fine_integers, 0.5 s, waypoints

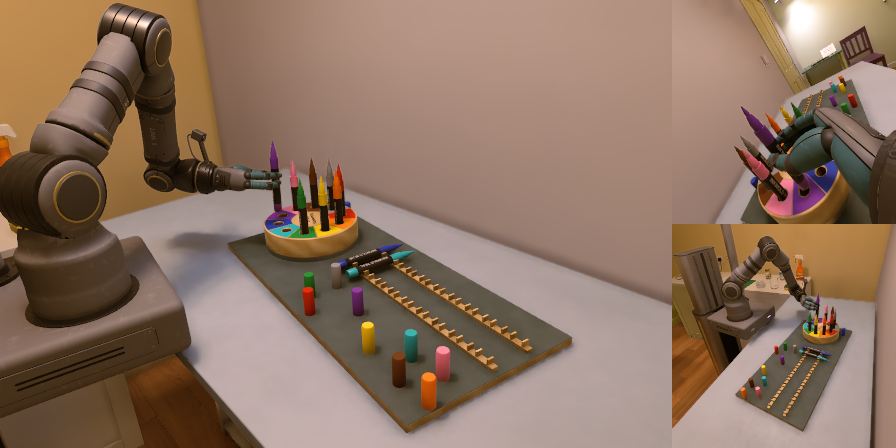R 445 186 149, 98 0 -20, 0 -100 0, 11, tips 13 27 104, 18 51 105, 4 52 105. Base. Camera 63 -745 474, 44 80 -40, 86 -51 -7
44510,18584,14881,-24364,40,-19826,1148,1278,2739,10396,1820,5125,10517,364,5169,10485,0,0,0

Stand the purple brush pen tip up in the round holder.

45160,18625,14450,-24063,-19,-20141,0,1365,3782,10086,1774,4513,10333,379,4828,10371,-6,-6,0
